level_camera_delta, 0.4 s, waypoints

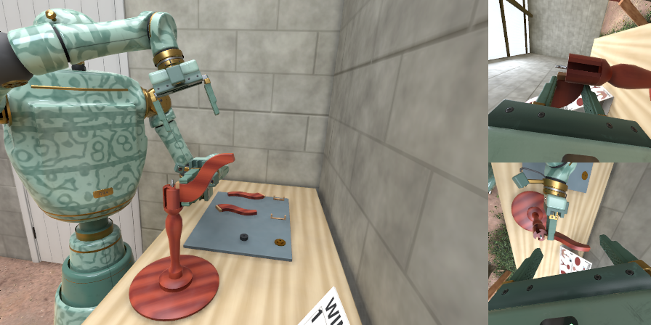R -121 68 604, 39 91 -13, 90 -35 26, 110. L -127 235 554, -21 -1 -98, 7 100 -3, 46. Base. Camera 505, 1 27 96, 100 -4 0

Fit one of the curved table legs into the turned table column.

R500500500 L500510501500500500490 B500500500
